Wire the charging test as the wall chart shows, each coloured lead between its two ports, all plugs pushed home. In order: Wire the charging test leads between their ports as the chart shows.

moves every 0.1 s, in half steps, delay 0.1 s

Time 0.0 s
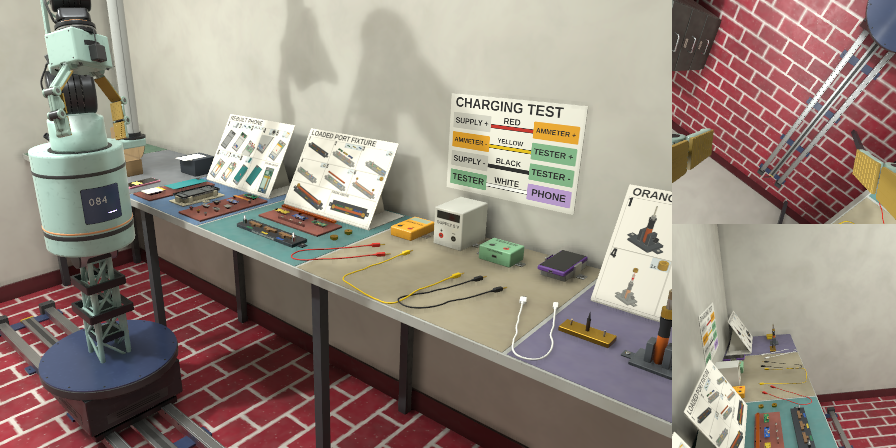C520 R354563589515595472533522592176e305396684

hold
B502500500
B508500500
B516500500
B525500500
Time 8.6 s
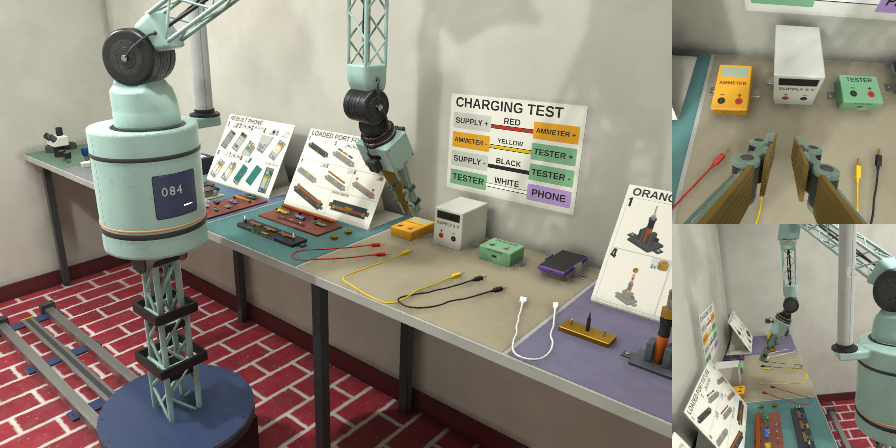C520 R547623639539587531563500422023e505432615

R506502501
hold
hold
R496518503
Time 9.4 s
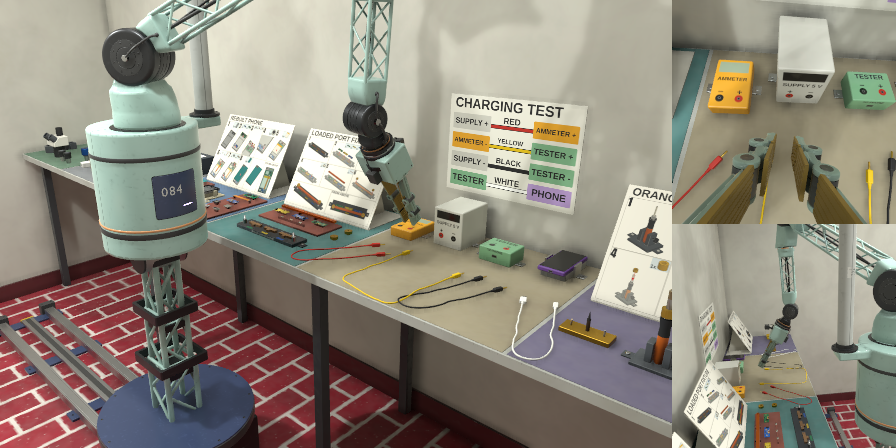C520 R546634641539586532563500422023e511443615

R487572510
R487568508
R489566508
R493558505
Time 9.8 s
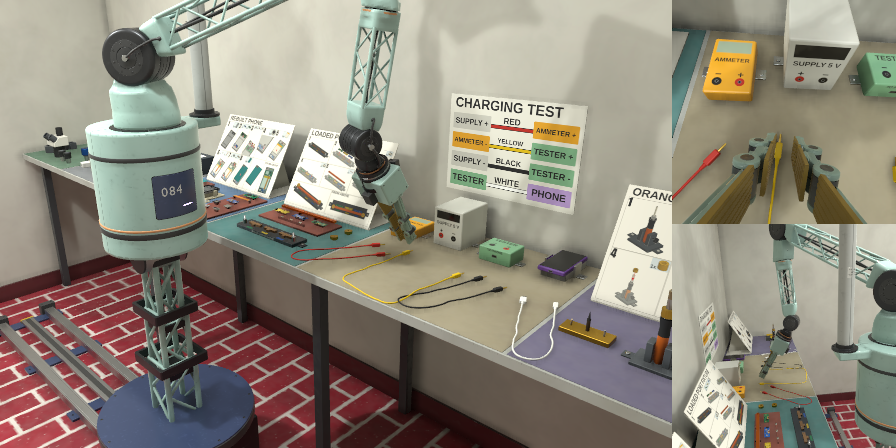C520 R544647643540586532563500422023e517455615

R496544503
R500526500
R500516500
hold
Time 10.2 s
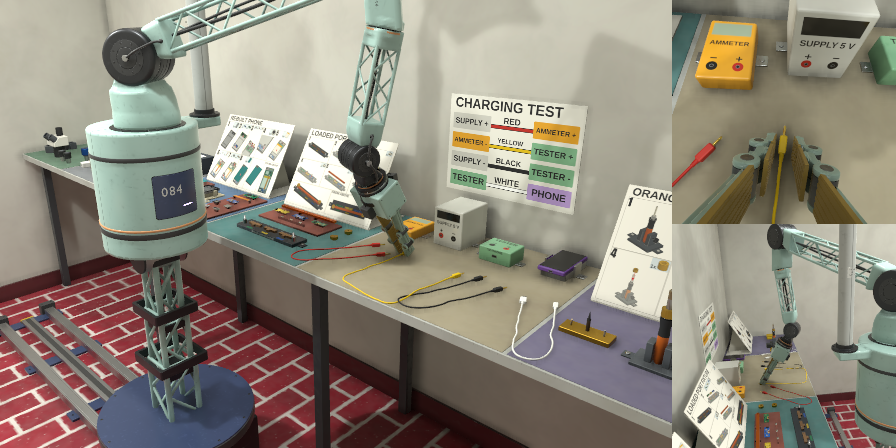C520 R543656644540586532563500422023e521466615

hold
R500500500500500502490
R500500500500500502477
hold
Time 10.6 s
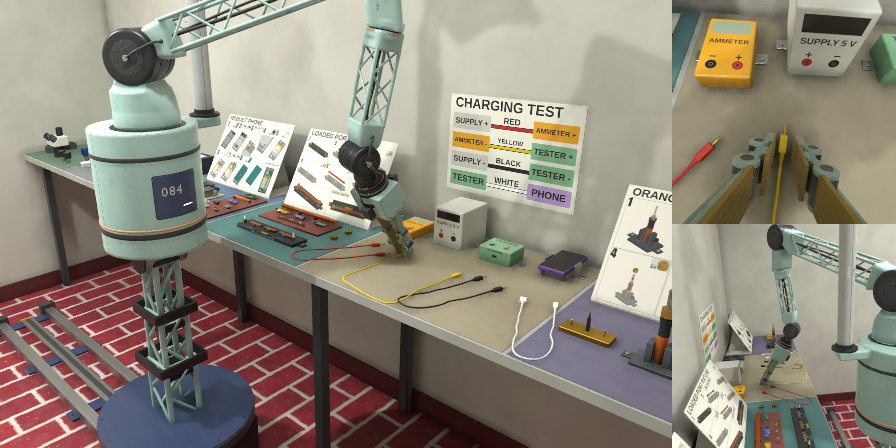C520 R543656644539586532563500422023e521465615

hold
hold
hold
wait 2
R500484500
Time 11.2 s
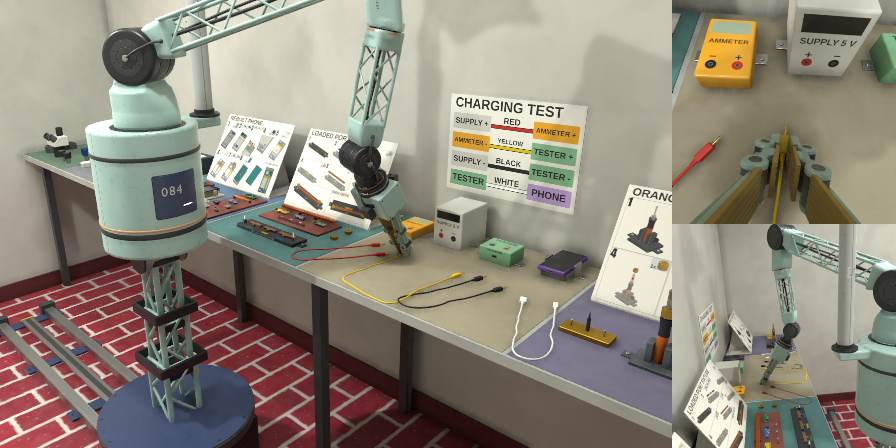C520 R543656644539586532563500422010e521465615

R500468500502504500500
R498454502511520504500
R499450504523538507500
R497446507536554511500
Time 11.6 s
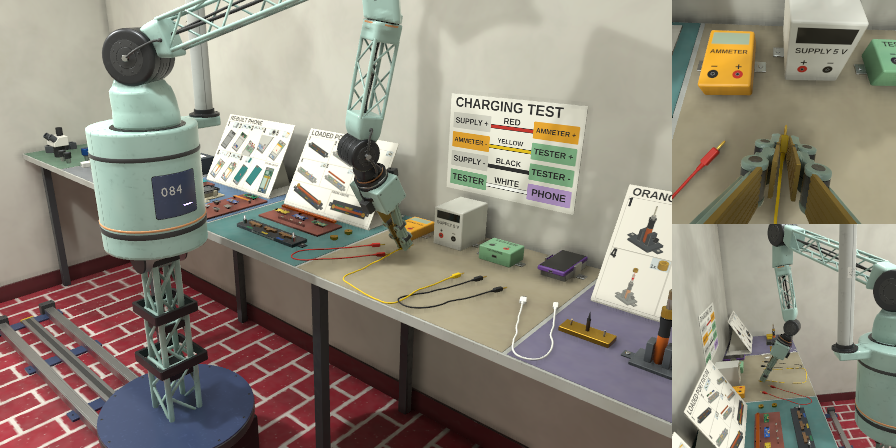C520 R543649644541586532554505416010e518458615

R493446509543562514500
R490454514547566517500
R487462518550564521500
R481472523554564522500
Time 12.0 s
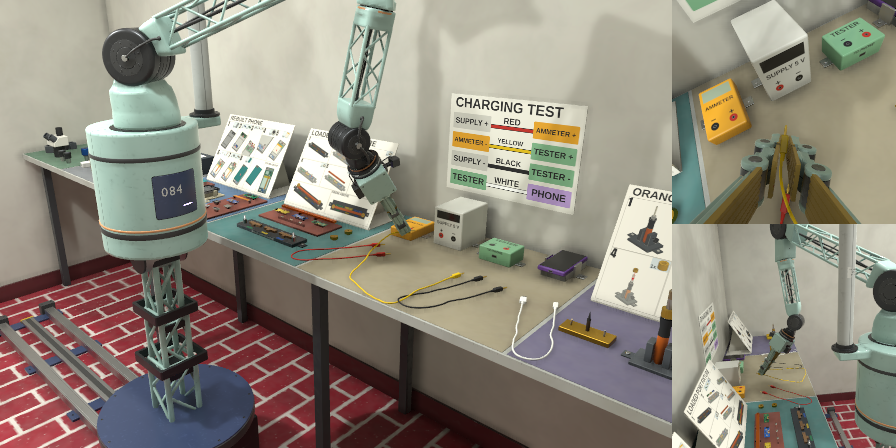C520 R541638646547581536509536407010e516453613

R478482530554564524500
R479490536557562526500
R483494537557560526500
R487498536557556528500
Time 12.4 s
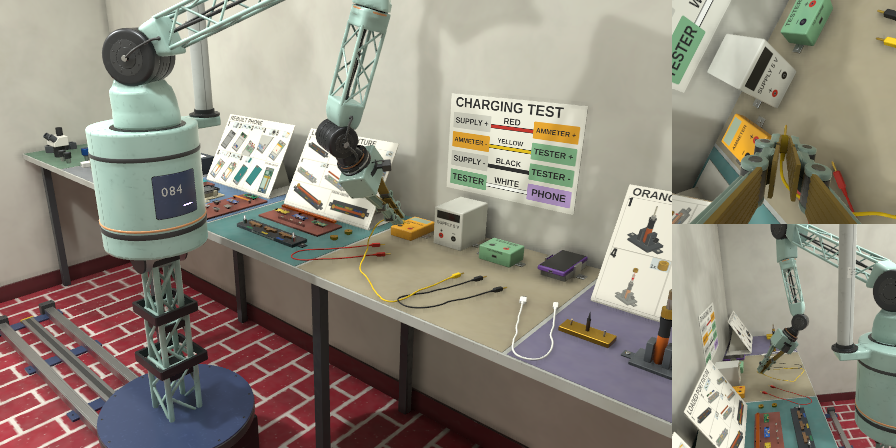C520 R537634653551575542460564434010e517456613

R492500540557554528500
R494502541557554530500
R498504541557554530500
R500504540557552532500
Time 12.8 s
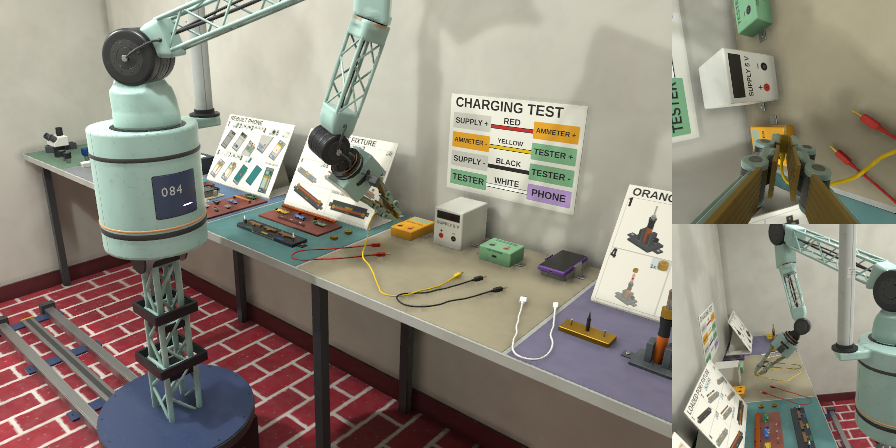C520 R535634661554569549428568485010e520463615

R503506544559550531500
R505508546559548531500
R509512547560546533500
R513514547562544533500
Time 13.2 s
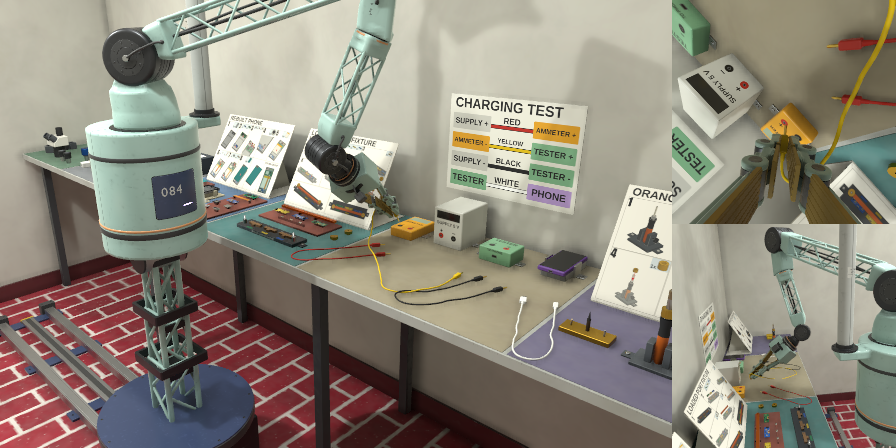C520 R536635670557561555418542539010e524473620

R517520546557540530500
R520524541550532525500
R519524534535520517500
R518522524517510507500
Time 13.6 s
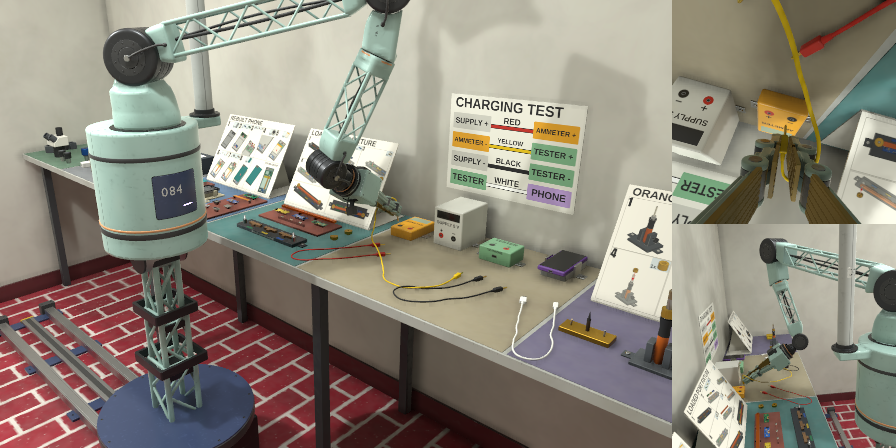C520 R540640680560552561428503569010e528486625

R512516514
hold
hold
R500500500
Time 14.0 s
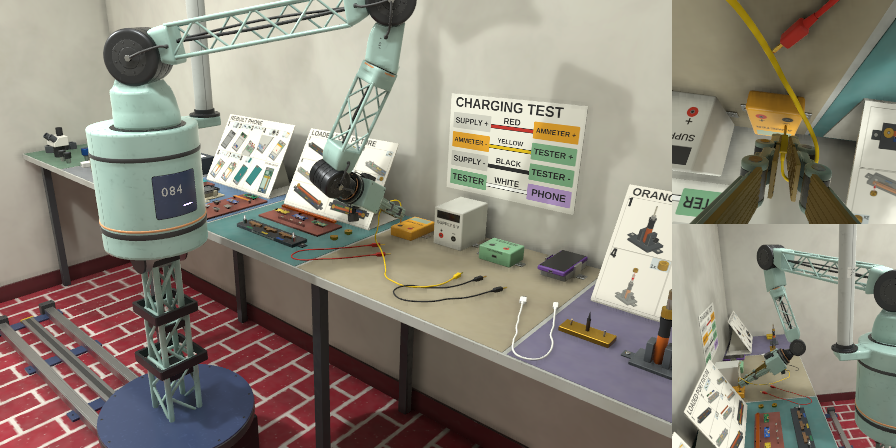C520 R542642682561550561429499571010e529488627

hold
hold
hold
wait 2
R498504500
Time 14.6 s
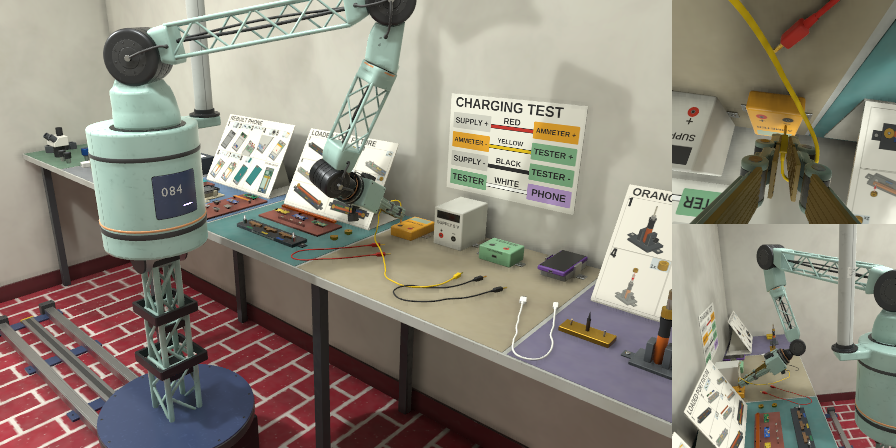C520 R542642682561550561429500571010e529488627

R496508501
R498510500
R500510500
R500510500
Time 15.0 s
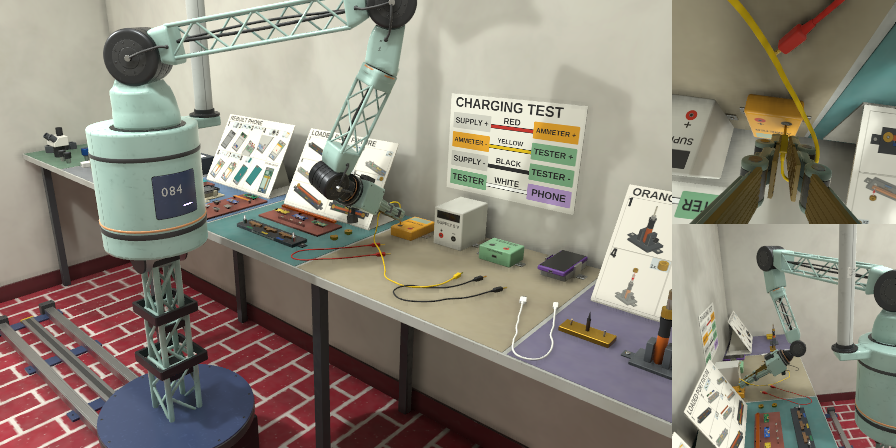C520 R541644682561550561429499571010e529490627

R500510500
R500510500
R500512500
R500514500
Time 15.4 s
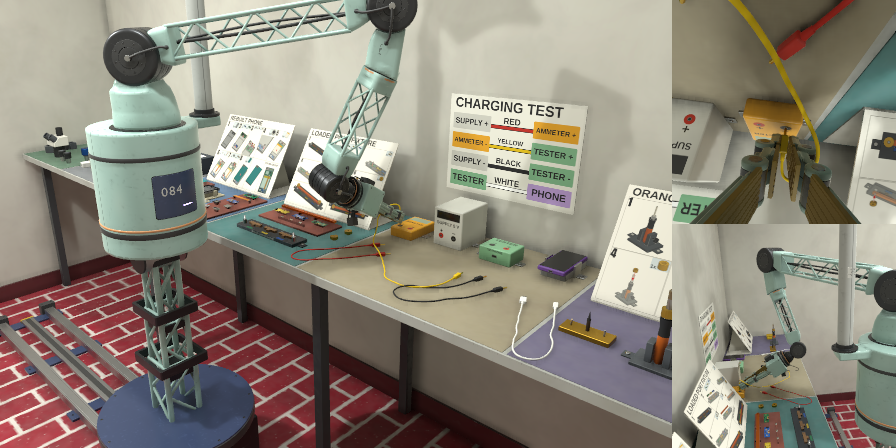C520 R541646682561550562429499571010e530493627

R502514500498500500500
R500512500
R500514500
R500518500
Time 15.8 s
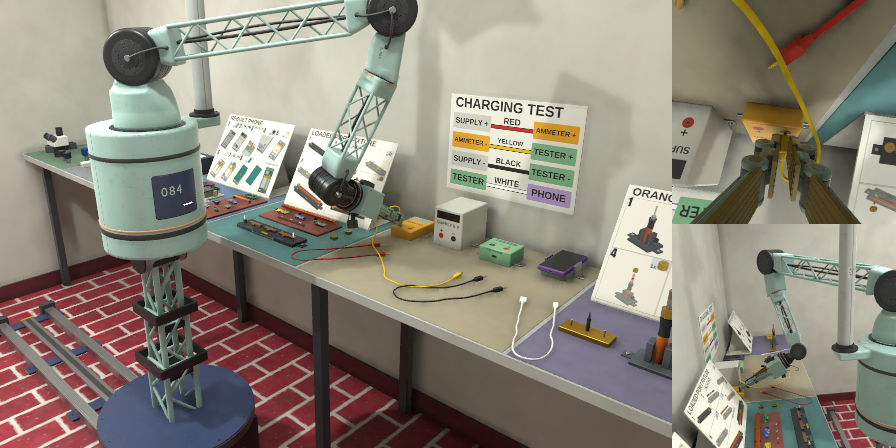C520 R541647682561549562429500571010e530494627

R502518500
hold
R500510500
hold
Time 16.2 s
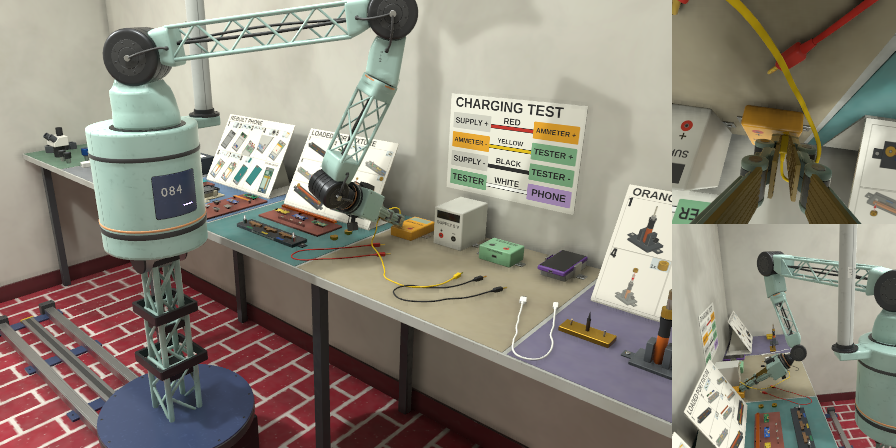C520 R541648682561549562429500570010e530496627

hold
R500506500
R500502500498500502510
R500500500498500502509
hold
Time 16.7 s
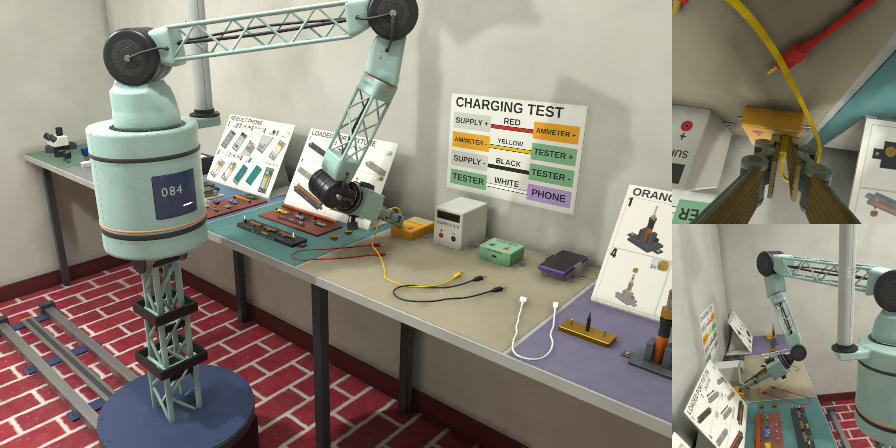C520 R541649682561550562429500571019e530496627

hold
R498498498
R490492489
R481484479498500500500
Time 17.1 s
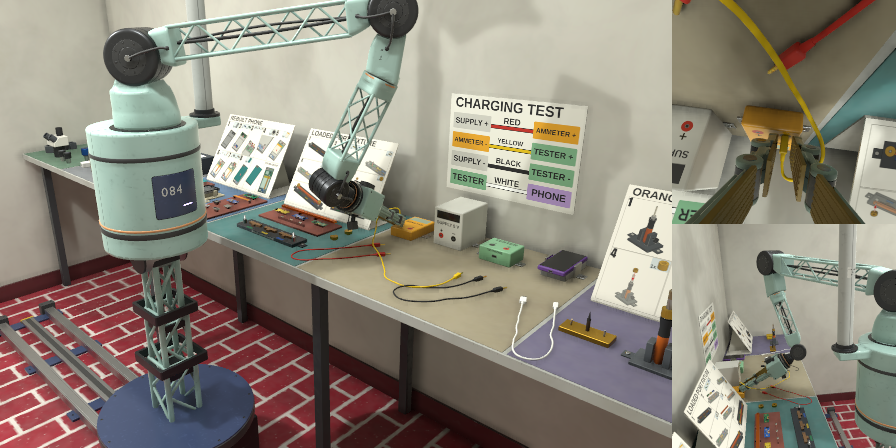C520 R541648682561550561429500571019e530495626

R467472467493496497500
R460464460485492492500
R462462461465482483500
R469462468445470472505
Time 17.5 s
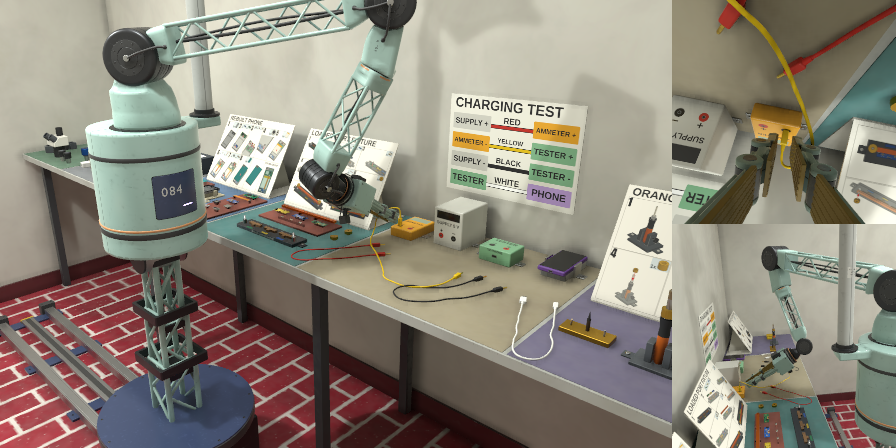C520 R533641673561554558426514565019e528487618

R479464479434460467500
R487462484432456468500
R493468483433456470500
R494478477435456471500
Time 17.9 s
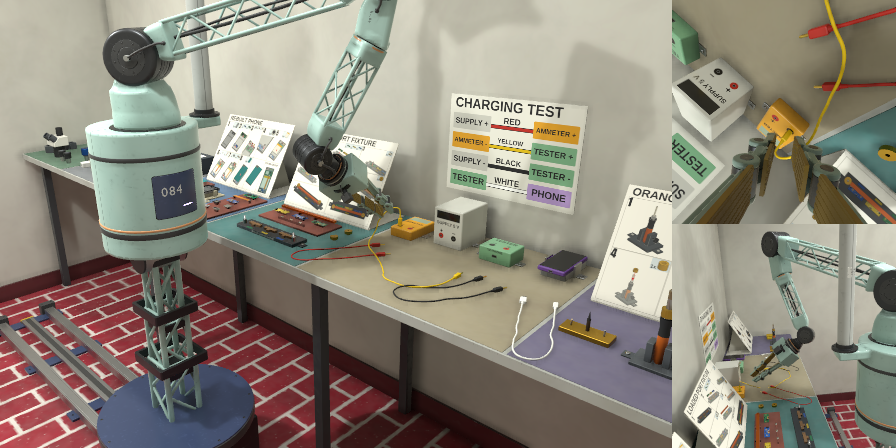C520 R530633669559564548420556524024e524470624

R493488469437458473500
R493496467438456477500
R493498467436456479500
R495500466437454483500
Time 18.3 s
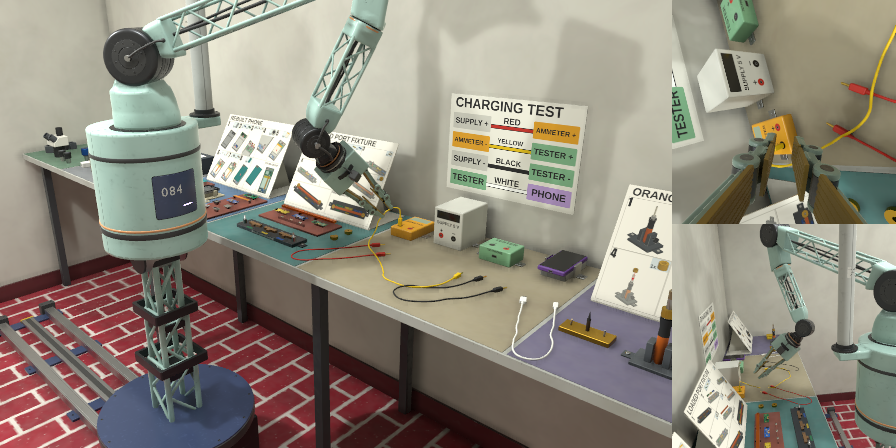C520 R528632662559572537434569471024e521461627

R495502466437454485500
R493504465439454487500
R491510465440452489500
R492514463438450491500
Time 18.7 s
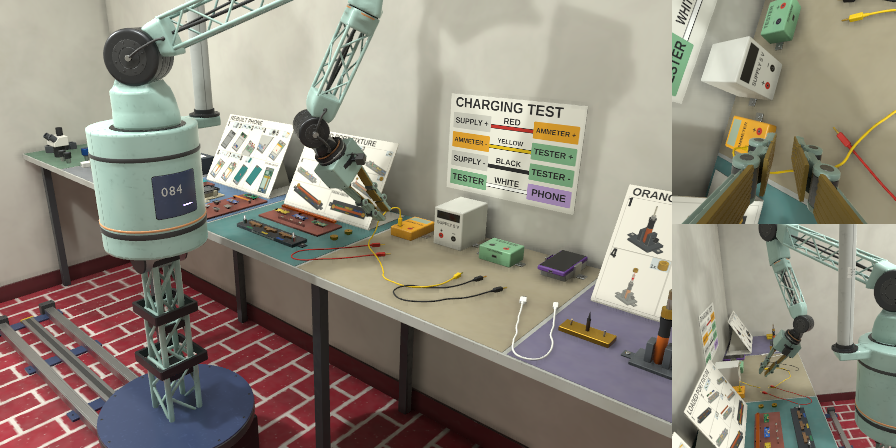C520 R526632655556579525460553425024e519455631

R492518463439448495500
R492522463441448499500
R493526465448454502500
R493528469456460503500
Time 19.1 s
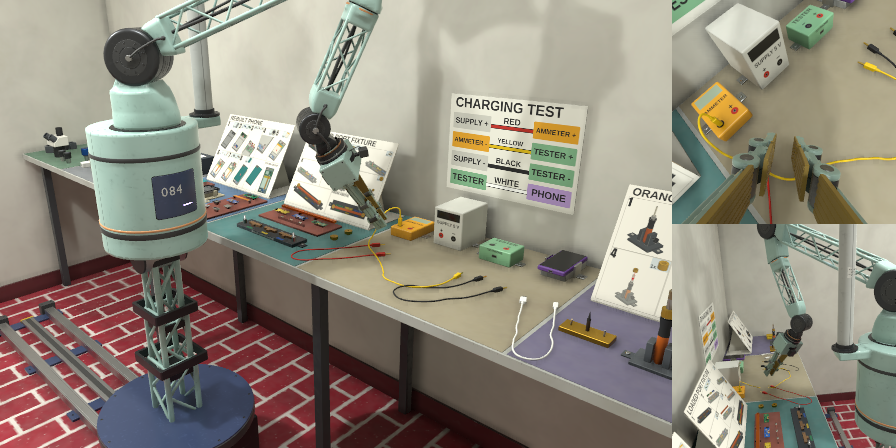C520 R525637647552584514496518402024e518454634

R494526477466470503500
R497522482476480504500
R499512492486490502500
R499504496
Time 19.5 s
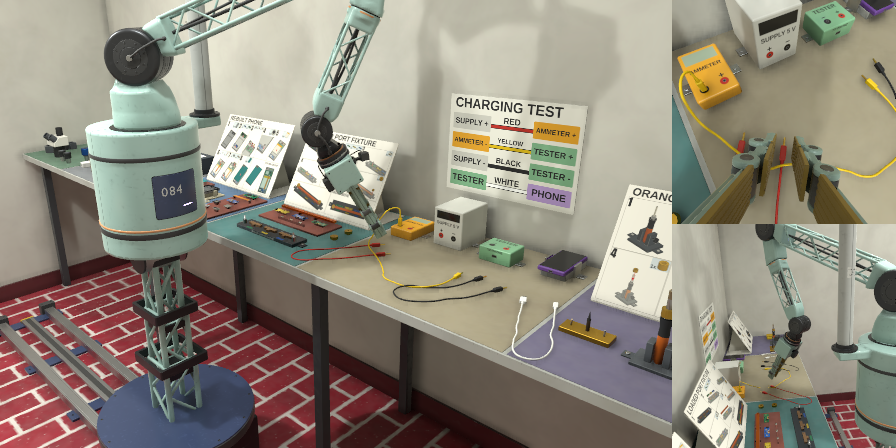C520 R524641643549587508513501401024e519456636

R500500500
R502500500498502500500
hold
R500500500
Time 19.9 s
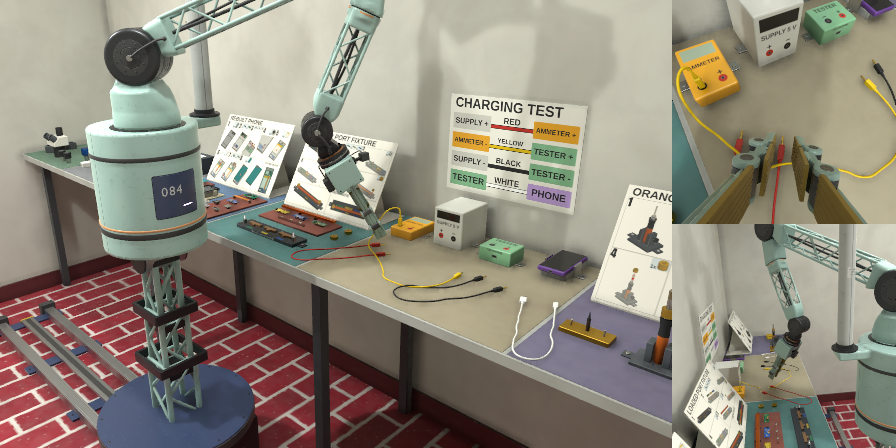C520 R524641643549587506512500401024e519456637

hold
R502510502
R506520501500502500500
R512532502500504500500
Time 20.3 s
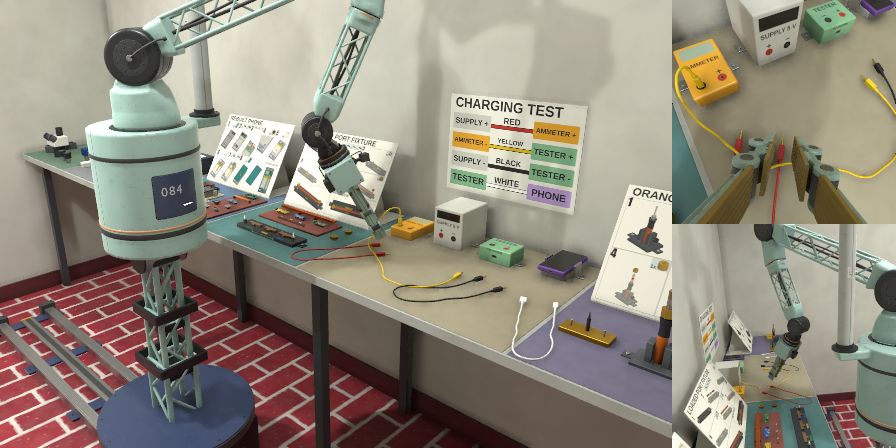C520 R524643643549587506512500401024e520458638

R513538504500504500500
R511544504
R504546501
R496538499
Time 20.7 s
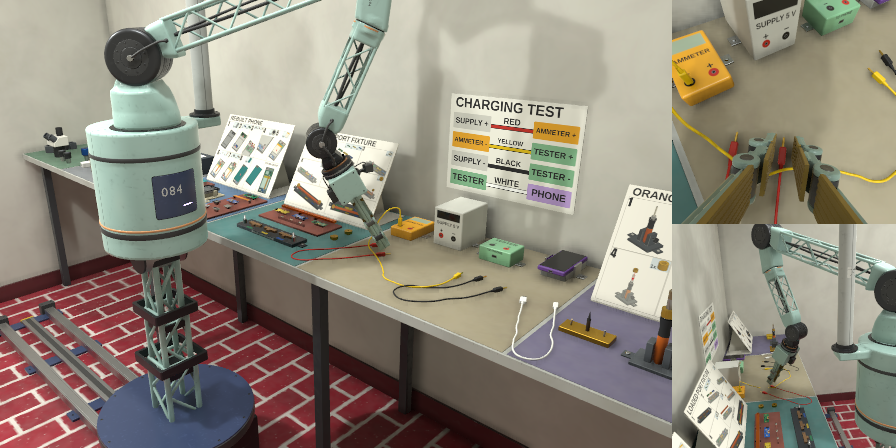C520 R526652644549587505510500400024e524467639

R488528500
R484516498
R488508498
R492504499
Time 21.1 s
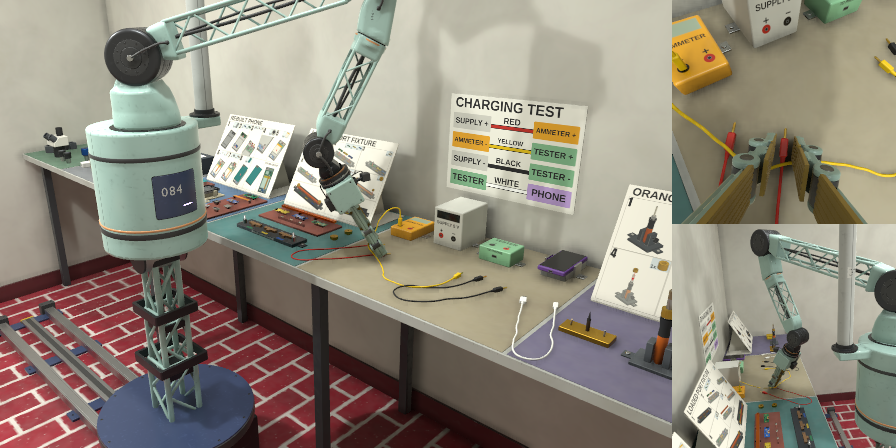C520 R524656643549587505510500400024e526473639

R496502501
hold
R498502500500500502490
R498502500500500502490
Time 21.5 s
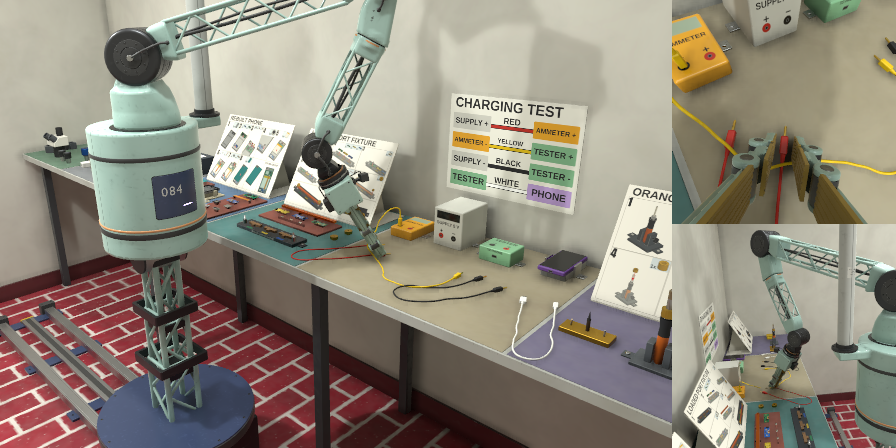C520 R524656643549587505510500400024e526473639

R498502500500500500490
R500502500500500500478
hold
hold
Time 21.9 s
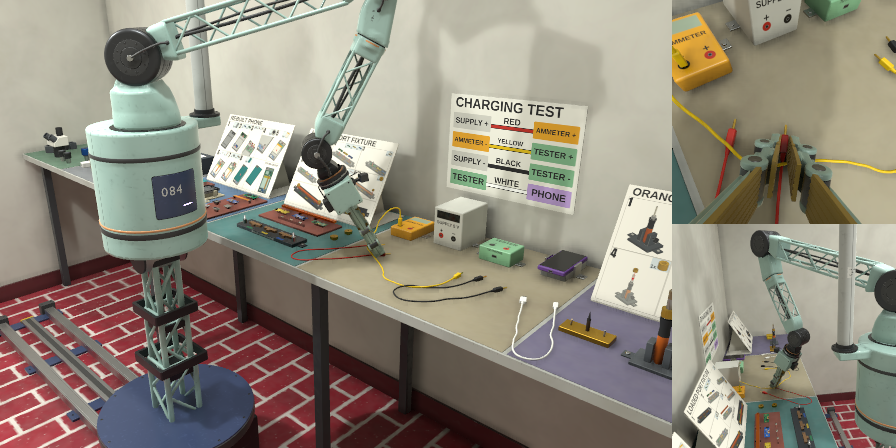C520 R523656643549587505510500400010e526473639

hold
hold
R502486500
R506470501
R521454503504494499500
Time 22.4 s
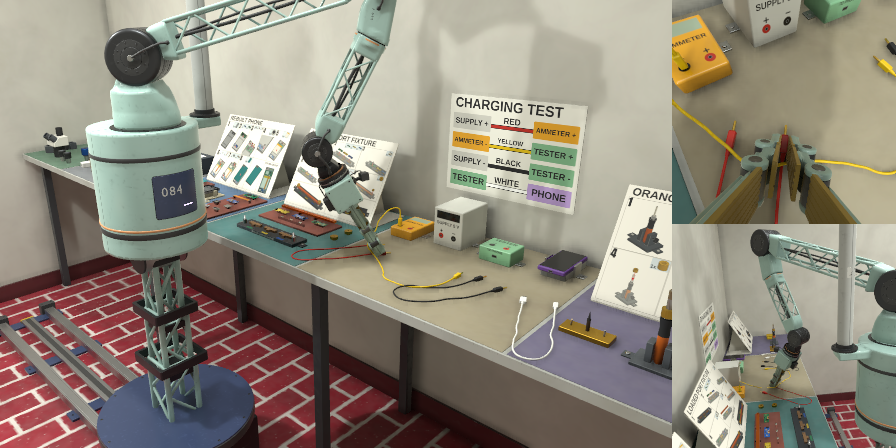C520 R524653643549587505510500400010e525470639

R543450504510488499500
R568462506514476500500
R584476508516466502500
R588488507512456500500
